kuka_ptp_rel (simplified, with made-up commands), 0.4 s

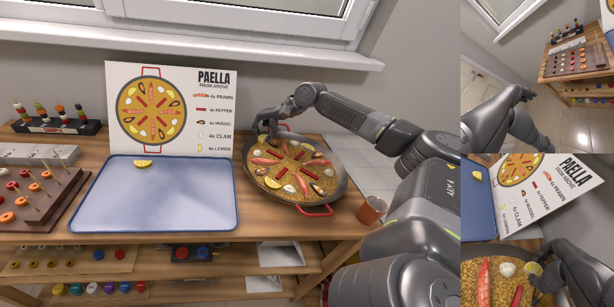R joints 113 86 -104 85 100 -55 -15, 498 -544 75, 0 0 -100, 98 18 0, 22, tips 15 29 124, 24 66 125, 6 66 125, -10 42 56, -22 42 51. L joints 76 76 -27 112 80 -98 28, 443 399 241, 0 0 -100, -100 0 0, 96, tips 15 12 123, 21 -106 124, 4 -106 125, -13 -107 122, -28 -104 102. Torso joints 188. Base. Head -39 34. Camera 139 -56 480, 56 -52 -65, -62 -78 10

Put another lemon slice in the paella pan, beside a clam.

R: PTP_REL {A1 -1.87, A2 2.19, A3 -0.81, A4 2.20, A5 0.84, A6 6.10, A7 -1.19}
R: GRIP(7.3)
